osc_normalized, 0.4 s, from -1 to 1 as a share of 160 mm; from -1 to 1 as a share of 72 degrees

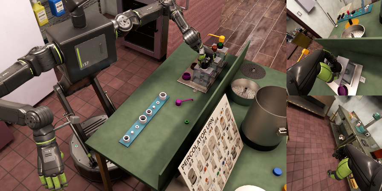R 541 -396 264, 1 0 -100, 93 -37 1, 50, tips 15 14 124, 21 79 125, 4 80 125, -12 80 122, -27 82 109. L 378 537 155, 0 1 -100, -39 -92 -1, 33, tips 15 -23 125, 24 -72 125, 6 -71 125, -10 -40 64, -21 -39 58. Base. Camera 1016 -423 1066, -54 43 -73, 63 78 -1

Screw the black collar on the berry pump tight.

[-0.004, -0.001, 0.001, 0.000, 0.000, 0.000, -0.05, 0.000, 0.000, 0.000, 0.000, 0.000, 0.000, 0.000, 0.000, 0.000, 0.000, 0.000, 0.000, 0.000, 0.000, 0.000, -0.002, -0.001, -0.012, -0.007, 0.001, -0.434, 0.62, 0.004, -0.007, 0.000, 0.000, 0.009, 0.000, -0.002, 0.009, -0.001, 0.001, 0.001, -0.020, 0.002, -0.006, -0.016, 0.000, 0.000, 0.000]
